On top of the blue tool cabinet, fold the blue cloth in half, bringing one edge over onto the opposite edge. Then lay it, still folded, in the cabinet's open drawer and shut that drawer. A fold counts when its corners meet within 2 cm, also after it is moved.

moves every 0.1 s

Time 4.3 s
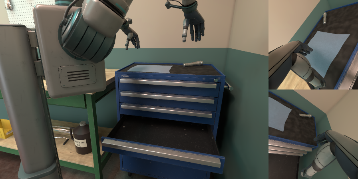C518 R569498455500600501566499575093t515490622i521603619m504605623r487605619l472601598e520439356 L498509522500600501434501425093t515510622i521397619m504395623r487394619l472398598e453428431

hold
Lm500501500
Li498500500m500515501r500508502l500502501
Li496500500m500539494r500536501l501519507
Li495500500m501558477r501558485l504543503
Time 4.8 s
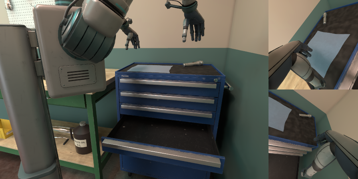C518 R569498455500600501566499575093t515490622i521603619m504605623r487605619l472601598e520439356 L498509522500600501434501425086t515510622i519397619m504420622r487415622l472408603e453428431

Lm502553465r503562465l508561482
Lm502532470r504541461l509550468
Li499500500r503518471l507528470
Lm501503493r501503488l503508486
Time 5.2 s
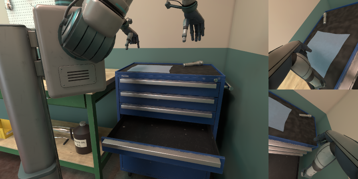C518 R569498455500600501566499575093t515490622i521603619m504605623r487605619l472601598e520439356 L498509522500600501434501425065t515510622i516397619m506463589r491468583l481466575e453428431

Lr500501495
Rm500499500 Lr500501497l501501498
Ri498500500m500485501r500493502l500498501
Ri496500500m500461494r500464501l501481507
Ri495500500m501442477r501441485l504457503 Lr500500498l501500499
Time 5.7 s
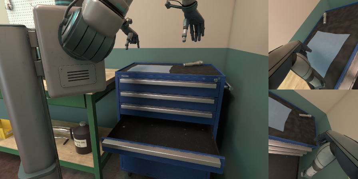C518 R569498455500600501566499575091t515490622i519603619m504590624r487595622l472597601e520439356 L498509522500600501434501425065t515510622i516397619m507463587r491469579l481468572e453428431

Rm502447465r503438464l509439482 Ll501500499
Rm502468470r505459461l509450468 Lr500500499
Ri499500500r503483471
Rm501497493r501497489l503492483 Ll501499499
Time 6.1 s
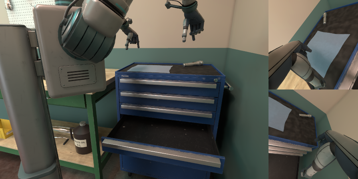C518 R569498455500600501567499575065t515490622i516603619m506537590r491533584l480535578e520439356 L498509522500600501434501425065t515510622i516397619m507463587r491469578l481468571e453428431

Rt500501500i500499500r500499495l502498494 Lt500499500i500501500
R499502504501500501500t500512500i499489503r500499497l501499497 L500501501500499500500t500488500i499511503
R498504511502500501500r500499497 L499503502500498500500
R496508522504500502500t500511500 L498506505500496500500t500489500
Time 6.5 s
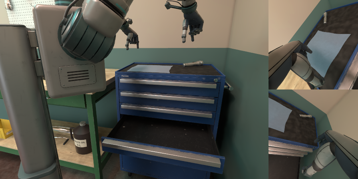C518 R568499457499600502566499575052t515499622i515595621m506537587r491532579l481532571e521439358 L498510523500600501435501424052t515501622i515405621m507463587r491469578l482467570e453429431

R495512531505500503500t500512500i500490502 L496510507500494500500t500488500i500510502
R493515539507500504500t500511500i500489502 L496512509499492500500t500489500i500511502
R492516543508500505500t500510500i500488501 L496513510499491500500t500490500i500512501
R492518546509500505500t500507500i500488501 L495513510500491501500t500493500i500512501
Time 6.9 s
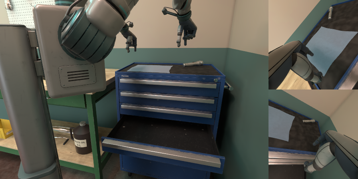C518 R565504473493599511567496575034t515511622i515583623m506537587r491532579l481532571e522444369 L496515526500600500444500417034t515489622i515417623m507464587r491469578l482467570e457430433

R492518545509500505500t500505500i500489500 L495513510500491501500t500495500i500511500
R492518545509500505500t500504500i500491500e507524529 L495513509500491500500t500496500i500509500e508503508
R492517545509501505500t500505500e506527530 L496512509499491500500t500495500e507503508
R492518543508501505500t500507500 L496512508499491500500t500493500e510505506
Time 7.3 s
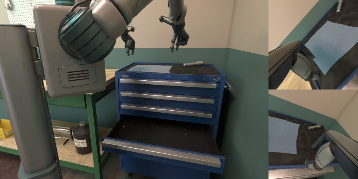C518 R560512493485596523567493574022t515517622i515572623m506537587r491532579l481532571e525455382 L494520530500600499455499411022t515483622i515428623m507464587r491469578l482467570e461432436

R492519540508500504500t500498500i500497500 L496513508500492500500t500502500i500503500
R493519536507500503500t500507498i501488498m500499498r500499497l501500498 L496515508500493500500t501493498i502512498m500501498r500501498l501501499
R495519531505501503500t500504500i500501500m499500500r500500499l501500500 L496516508500494501500t500496500i500499500m499500500r500500499l501500500
R495520529505501503500t501512498i501492499m500499498r500499498l501500499 L496516508500494501500t501489498i501508499m500501499r500500498l501500499
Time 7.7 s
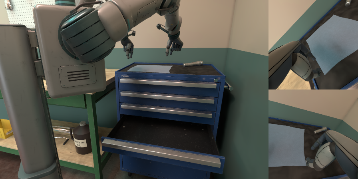C518 R556520509479592532568491573012t515523621i516564622m506536586r491531577l482532570e524467394 L492527534500600499465498406012t516477621i516436622m506464586r491469577l482468570e466434440

R495520527505501503500t500501501i499507501m500500501r500500501l500500501 L496516507500494500500t501482495i502514496m500502496r500501496l501501497
R496517522504501502500 L497513505500496500500t499500500i499496500m500500501r500500501l500500501
R497511516502501501500t499497501 L498509503500497500500
R498506509501500501500 L499505501t499510503
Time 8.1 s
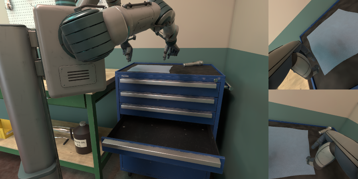C518 R554527519476590536569490571014t515524622i515570623m506536587r491531578l481532570e520479402 L491532536500600498472498404006t515471621i516435622m506464586r491469577l482468569e468436444

Ri500501500
hold
hold
R501501499 L500501500
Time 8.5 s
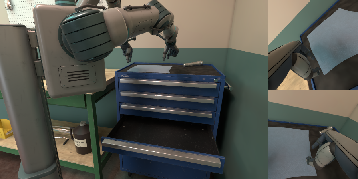C518 R554527520475590537569490572014t515524622i515571623m506536587r491531578l481532570e520480403 L491533536500600498472498404014t515476622i515430623m506464587r491469578l481468570e468436444

R501508498499500501500 L500505500
R501517496497499502500 L501510500
R501525494496499503500 L502515500500501500500
R501530493495498504500 L502518500500502501500
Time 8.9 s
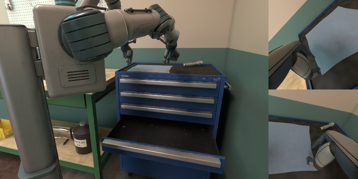C518 R554536517472590532568495573014t515524622i515571623m506536587r491531578l481532570e521484403 L491538536500600498471498404014t515476622i515430623m506464587r491469578l481468570e467436448

R501528494496498504500 L501517500
R500524495497499503500 L501516500500501500500
R500518497498500502500 L500514500
R499514498 L499512500
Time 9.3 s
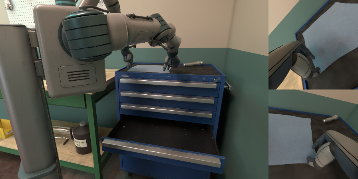C518 R555545516468590528567501574014t515524622i515571623m506536587r491531578l481532570e521490404 L491544536499600498470498405014t515476622i515430623m506464587r491469578l481468570e464435455

R499508500 L500507500
hold
hold
L500500499
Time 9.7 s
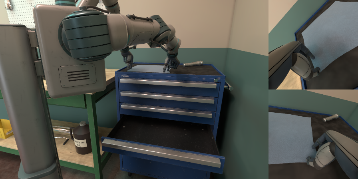C518 R555546516468590528567501574014t515524622i515571623m506536587r491531578l481532570e521492404 L491546536499600498470498405014t515476622i515430623m506464587r491469578l481468570e463435457

hold
hold
R500502500 L500502500
R500504500 L500504500
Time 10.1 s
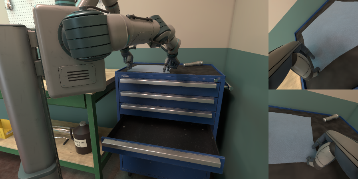C518 R554547516468590528567501574014t515524622i515571623m506536587r491531578l481532570e521492404 L491546536499600498470498405014t515476622i515430623m506464587r491469578l481468570e463435458

R500505500 L500504500
R500504500 L500504500
R500505500 L500505501
L500505501
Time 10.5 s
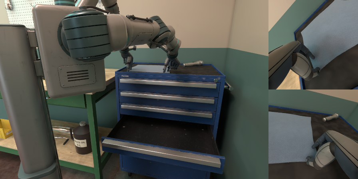C518 R555547515468590528568501574014t516525622i515571623m506536587r491531578l481532570e520492404 L491548536500600499470498405014t515476622i515430623m506464587r491469578l481468570e462436460

R500505501 L501505501
L501506501i500499500
R500506501t498499500
Ri500500499 Lt500498500i500498500
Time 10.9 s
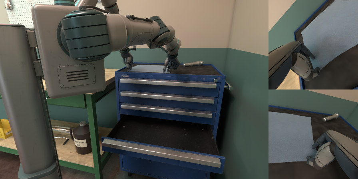C518 R555547515468590528568501574013t516525622i515571623m506536587r491531578l481532570e520493404 L491548536500600499470499405014t515476622i515430623m506464587r491469578l481468570e461436461

Rt497498500 L500505501t501493499i501504500m500500498r500500498l501500499
Lt502486497i502511499m500502496r500501496l502501497
Rt497498500 L501505501t502481494i503518496m500502496l502501496
Rt499507499i501495500m500500499r500500498l501500500 L501505500t501487496i502514497m500502496r500501496l502501496
